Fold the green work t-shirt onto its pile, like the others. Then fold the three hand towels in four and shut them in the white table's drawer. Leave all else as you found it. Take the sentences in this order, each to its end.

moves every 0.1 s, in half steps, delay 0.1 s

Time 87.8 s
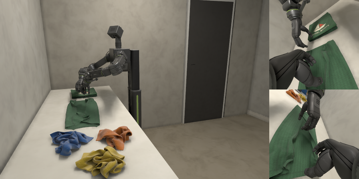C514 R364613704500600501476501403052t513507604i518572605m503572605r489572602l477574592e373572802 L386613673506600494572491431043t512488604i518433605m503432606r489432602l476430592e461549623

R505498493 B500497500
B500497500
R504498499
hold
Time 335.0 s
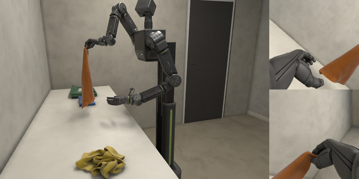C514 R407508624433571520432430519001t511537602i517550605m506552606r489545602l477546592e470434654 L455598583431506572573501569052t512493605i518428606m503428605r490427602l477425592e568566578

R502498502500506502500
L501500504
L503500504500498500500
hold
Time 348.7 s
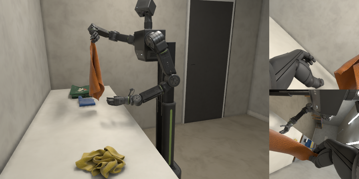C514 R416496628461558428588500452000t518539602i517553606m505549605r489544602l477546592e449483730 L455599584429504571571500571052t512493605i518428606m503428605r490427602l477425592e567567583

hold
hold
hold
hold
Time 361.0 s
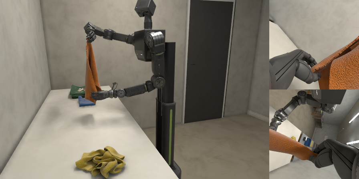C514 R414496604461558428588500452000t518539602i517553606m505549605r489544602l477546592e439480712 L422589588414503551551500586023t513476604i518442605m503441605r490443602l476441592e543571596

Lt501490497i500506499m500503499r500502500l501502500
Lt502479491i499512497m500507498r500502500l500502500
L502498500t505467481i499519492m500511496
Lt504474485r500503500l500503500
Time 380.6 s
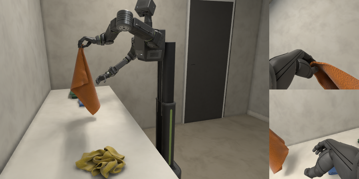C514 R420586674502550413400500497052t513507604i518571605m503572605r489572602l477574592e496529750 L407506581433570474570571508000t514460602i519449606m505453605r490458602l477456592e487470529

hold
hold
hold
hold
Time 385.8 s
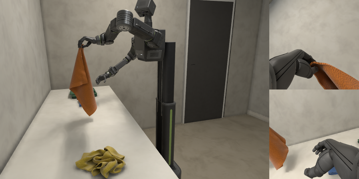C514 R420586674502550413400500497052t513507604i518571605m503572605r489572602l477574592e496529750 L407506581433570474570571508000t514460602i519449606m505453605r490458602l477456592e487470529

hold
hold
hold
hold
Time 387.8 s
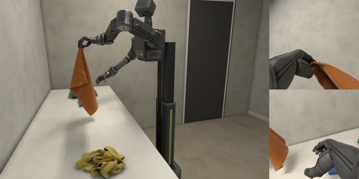C514 R420586674502550413400500497052t513507604i518571605m503572605r489572602l477574592e496529750 L407506581433570474570571508000t514460602i519449606m505453605r490458602l477456592e487470529

hold
hold
hold
hold
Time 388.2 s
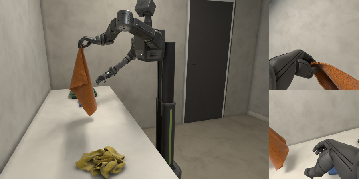C514 R420586674502550413400500497052t513507604i518571605m503572605r489572602l477574592e496529750 L407506581433570474570571508000t514460602i519449606m505453605r490458602l477456592e487470529

hold
hold
hold
hold
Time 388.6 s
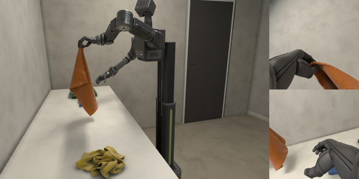C514 R420586674502550413400500497052t513507604i518571605m503572605r489572602l477574592e496529750 L407506581433570474570571508000t514460602i519449606m505453605r490458602l477456592e487470529

hold
hold
hold
hold
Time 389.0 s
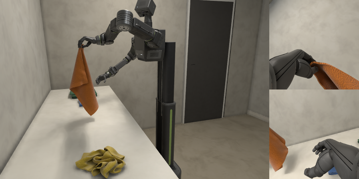C514 R420586674502550413400500497052t513507604i518571605m503572605r489572602l477574592e496529750 L407506581433570474570571508000t514460602i519449606m505453605r490458602l477456592e487470529

hold
hold
hold
hold
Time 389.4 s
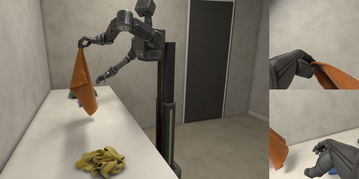C514 R420586674502550413400500497052t513507604i518571605m503572605r489572602l477574592e496529750 L407506581433570474570571508000t514460602i519449606m505453605r490458602l477456592e487470529

hold
hold
hold
hold
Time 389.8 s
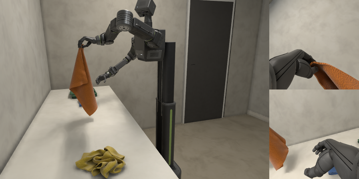C514 R420586674502550413400500497052t513507604i518571605m503572605r489572602l477574592e496529750 L407506581433570474570571508000t514460602i519449606m505453605r490458602l477456592e487470529

hold
hold
hold
hold
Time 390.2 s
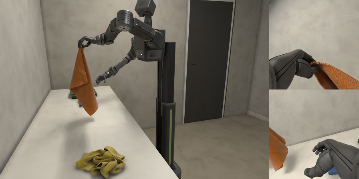C514 R420586674502550413400500497052t513507604i518571605m503572605r489572602l477574592e496529750 L407506581433570474570571508000t514460602i519449606m505453605r490458602l477456592e487470529

hold
hold
hold
hold
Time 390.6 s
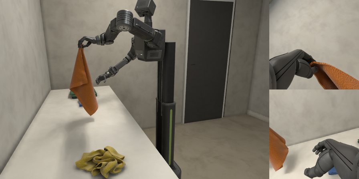C514 R420586674502550413400500497052t513507604i518571605m503572605r489572602l477574592e496529750 L407506581433570474570571508000t514460602i519449606m505453605r490458602l477456592e487470529

hold
hold
hold
hold
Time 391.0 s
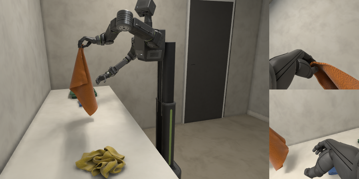C514 R420586674502550413400500497052t513507604i518571605m503572605r489572602l477574592e496529750 L407506581433570474570571508000t514460602i519449606m505453605r490458602l477456592e487470529

hold
hold
hold
hold
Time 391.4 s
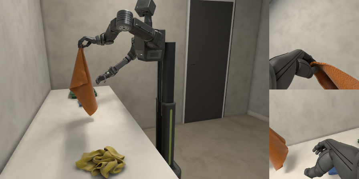C514 R420586674502550413400500497052t513507604i518571605m503572605r489572602l477574592e496529750 L407506581433570474570571508000t514460602i519449606m505453605r490458602l477456592e487470529

hold
hold
hold
hold
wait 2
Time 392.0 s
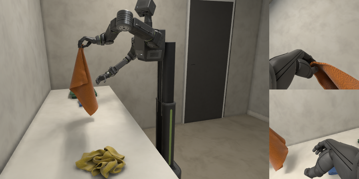C514 R420586674502550413400500497052t513507604i518571605m503572605r489572602l477574592e496529750 L407506581433570474570571508000t514460602i519449606m505453605r490458602l477456592e487470529

hold
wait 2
R502500498498498500500 L506498499500502500500
R501502496e499512494 L506498499500506500500
R500504492498494500500e497516493 L508498500500512500500
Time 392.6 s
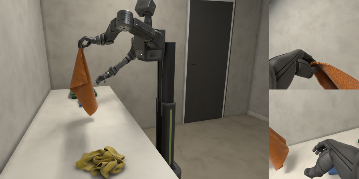C514 R420586674503549413400500497052t513507604i518571605m503572605r489572602l477574592e496530750 L407506581433570475570571507000t514460602i519449606m505453605r490458602l477456592e487470529

R500506488496492501500 L510498500500516500500
R497508484496490499500 L515498501500520500500
R497508482494490499500 L517498503500524500500
R496510480494488499500e486524482 L517498503500526502500
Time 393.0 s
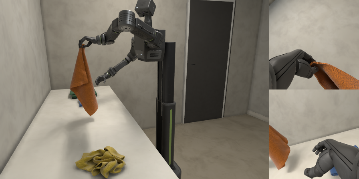C514 R420588672507547412400500492052t513507604i518571605m503572605r489572602l477574592e495533749 L408506581431570481571570501000t514460602i519449606m505453605r490458602l477456592e490470526

R498512478494488499500e488530478 L517500503502528502500
R496512478494488499500e487530476 L517500503502530500500
R497512476494488499500e487530476 L517498503500530500500
R495510476494488499500e487530476 L517498503500530500500
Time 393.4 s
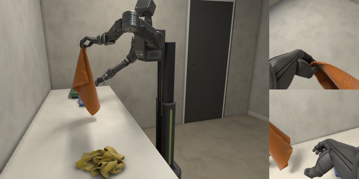C514 R419590668513544411401500485052t513507604i518571605m503572605r489572602l477574592e493537745 L410506582429570493570571490000t514460602i519449606m505453605r490458602l477456592e496472521

R497510476494488499500e487530474 L517498503500528500500
R497510476494488499500e486532472 L515500503502528500500
R497508476494486499500e486530472 L515498503502528500500
R497508474494486499500e484530470 L515500503500530500500
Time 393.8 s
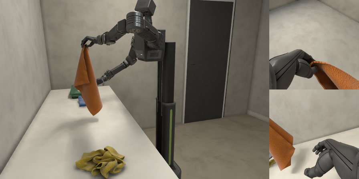C514 R418591664520540411402500478052t513507604i518571605m503572605r489572602l477574592e491542741 L412506584428570504567571479000t515460602i518448606m505453605r490458602l477456592e501474517

R497508474494486499500e484528470 L515498503500530500500
R499508472493488497500 L515498503500530500500
R499508472494488499500 L515498503500528500500
R497508472494488499500 L515498503500528500500
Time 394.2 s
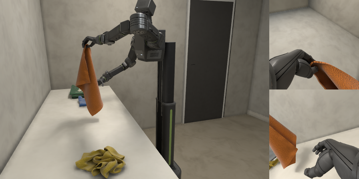C514 R418593660527536411404500471052t513507604i518571605m503572605r489572602l477574592e489547736 L414506585430570516563570467000t515460602i518448606m505453605r490458602l477456592e506476514

R499508472494488499500i500501500m500501500l500501500 L515498505500528500500
R499506472493486497500 L515498505502528500500
R498504470493486497500 L515498505502530500500
R498506470493486497500 L515498503500530502500
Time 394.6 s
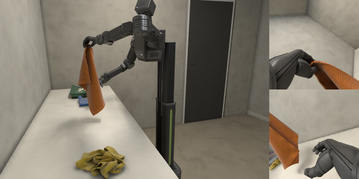C514 R417594655534532412407500464053t513507604i518572605m503572605r489572602l476575592e485550732 L416506586434570527557570458000t515460602i518448606m505453605r490458602l477456592e510478511

R498506468495486497500 L515498503500530500500
R500506467495486497500 L515498503500528500500
R500506467495488497500r500501500 L515498505500528500500
R499506465493488497500 L513500506500528500500
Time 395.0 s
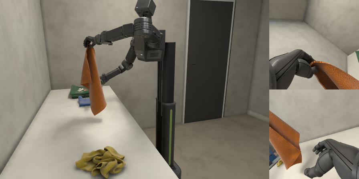C514 R417595651541529414410500457053t513507604i518572605m503572605r489572602l477575592e481553726 L418506587439570537550571450000t515460602i518448606m505453605r490458602l477456592e512481510

R499506465493488497500 L514500508500528500500
R499504464493486497500 L513498506502528500500
R501504463495486497500 L513498506502530500500
R501504461495486497500 L513498506500530500500
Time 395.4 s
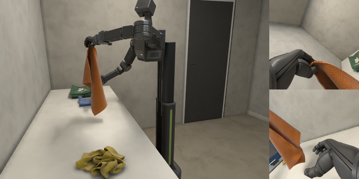C514 R417596644549525416414500450053t513507604i518572605m503572605r489573602l477575592e477555720 L420506588446570548540571442000t515460602i518448606m505453605r490458602l477456592e512484509

R501504463495486497500t500499500 L513498506500528500500e486520503
R501504463493486497500 L513498506500528500500
R501502463493488497500 L513498506500528500500
R501502465495488497500 L511500506500526500500
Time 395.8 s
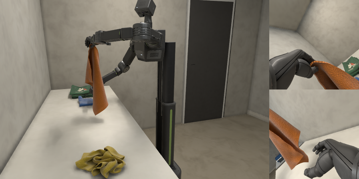C514 R417597638556521420418500443054t513506604i518572605m503572605r489573602l477575592e472557713 L422506589455570556530571436000t515460602i518448607m505453605r490458602l477456592e510487510

R502502469495490497500 L511498506500522500500
R503500475 L509498504500516500500
R503500483498494498500 L509498504500512500500
hold
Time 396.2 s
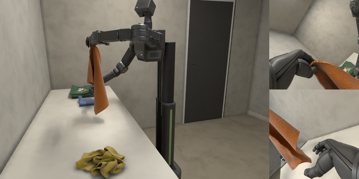C514 R417598633561518422421500439054t513506604i518572605m503572605r489573602l477575592e469557707 L424506590462570561522571433000t515460602i518448607m505453605r490458602l477456592e508489510

hold
hold
hold
hold
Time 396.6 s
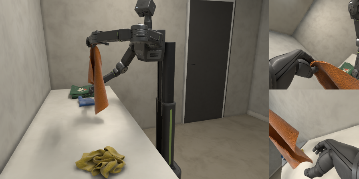C514 R417598632562517423422500437054t513506604i518572605m503572605r489573602l477575592e468557706 L424506590464570562521571432000t515460602i518448607m505453605r490458602l477456592e507489511

hold
L502498502
hold
L503498504
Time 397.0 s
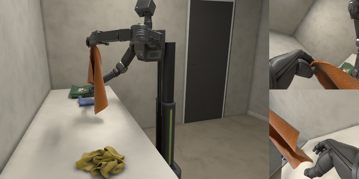C514 R417598632562517423422500437054t513506604i518572605m503572605r489573602l477575592e468557706 L424506590464570562521571432000t515460602i518448607m505453605r490458602l477456592e507489511

hold
R500498502
hold
R502498502
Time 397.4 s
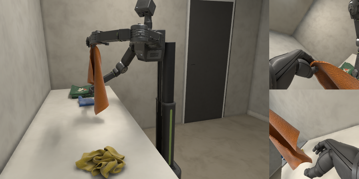C514 R417598632562517423422500437054t513506604i518572605m503572605r489573602l477575592e468557706 L424506591464570562521571432000t515460602i518448607m505453605r490458602l477456592e507489511

hold
hold
hold
hold
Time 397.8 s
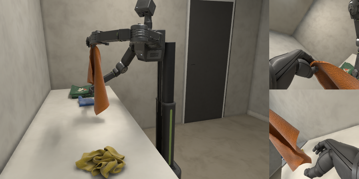C514 R417597632562517423422500437054t513506604i518572605m503572605r489573602l477575592e468557706 L424506591464570562521571432000t515460602i518448607m505453605r490458602l477456592e507489511

hold
hold
hold
hold
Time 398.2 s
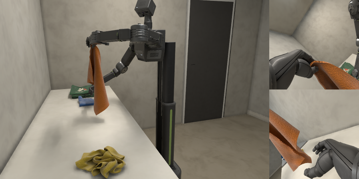C514 R417598632562517423422500437054t513506604i518572605m503572605r489573602l477575592e468557706 L424506591464570562521571432000t515460602i518448607m505453605r490458602l477456592e507489511

hold
hold
hold
hold
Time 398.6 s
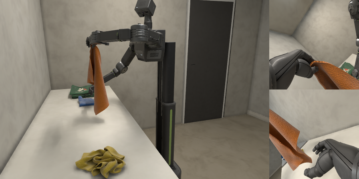C514 R417598632562517423422500437054t513506604i518572605m503572605r489573602l477575592e468557706 L424506591464570562521571432000t515460602i518448607m505453605r490458602l477456592e507489511

hold
hold
hold
hold
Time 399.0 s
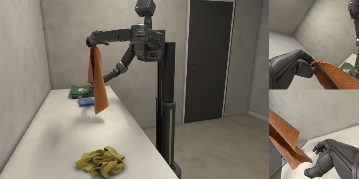C514 R417598632562517423422500437054t513506604i518572605m503572605r489573602l477575592e468557706 L424506591464570562521571432000t515460602i518448607m505453605r490458602l477456592e507489511

hold
hold
hold
hold
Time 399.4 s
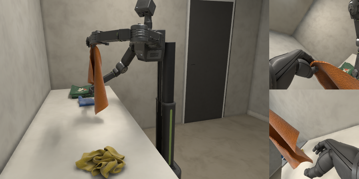C514 R417598632562517423422500437054t513506604i518572605m503572605r489573602l477575592e468557706 L424506591464570562521571432000t515460602i518448607m505453605r490458602l477456592e507489511

hold
hold
hold
hold
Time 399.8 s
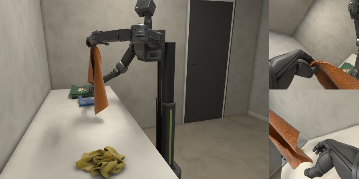C514 R417598632562517423422500437054t513506604i518572605m503572605r489573602l477575592e468557706 L424506591464570562521571432000t515460602i518448607m505453605r490458602l477456592e507489511

hold
hold
hold
hold
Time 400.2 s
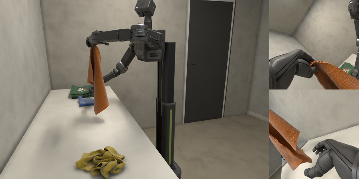C514 R417598632562517423422500437054t513506604i518572605m503572605r489573602l477575592e468557706 L424506591464570562521571432000t515460602i518448607m505453605r490458602l477456592e507489511

hold
hold
hold
hold
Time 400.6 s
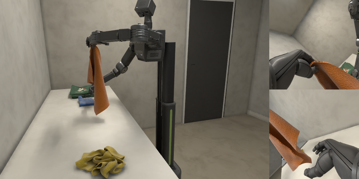C514 R417598632562517423422500437054t513506604i518572605m503572605r489573602l477575592e468557706 L424506591464570562521571432000t515460602i518448607m505453605r490458602l477456592e507489511

hold
hold
hold
hold
hold
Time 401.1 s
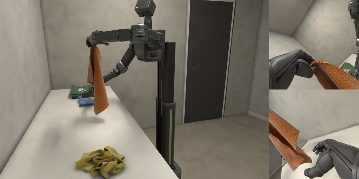C514 R417598632562517423422500437054t513506604i518572605m503572605r489573602l477575592e468557706 L424506591464570562521571432000t515460602i518448607m505453605r490458602l477456592e507489511

hold
hold
hold
hold
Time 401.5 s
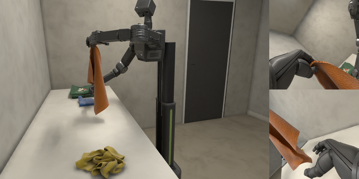C514 R417598632562517423422500437054t513506604i518572605m503572605r489573602l477575592e468557706 L424506591464570562521571432000t515460602i518448607m505453605r490458602l477456592e507489511

hold
hold
hold
hold
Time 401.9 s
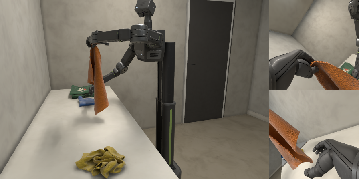C514 R417598632562517423422500437054t513506604i518572605m503572605r489573602l477575592e468557706 L424506591464570562521571432000t515460602i518448607m505453605r490458602l477456592e507489511

hold
hold
hold
hold
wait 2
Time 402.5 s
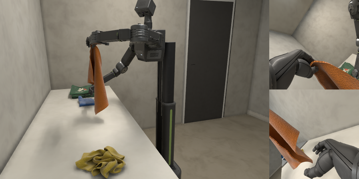C514 R417598632562517423422500437054t513506604i518572605m503572605r489573602l477575592e468557706 L424506591464570562521571432000t515460602i518448607m505453605r490458602l477456592e507489511

hold
hold
hold
hold
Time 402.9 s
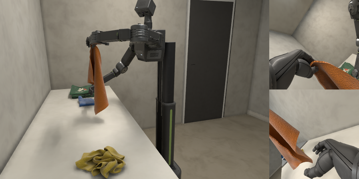C514 R417598632562517423422500437054t513506604i518572605m503572605r489573602l477575592e468557706 L424506591464570562521571432000t515460602i518448607m505453605r490458602l477456592e507489511

hold
hold
hold
hold
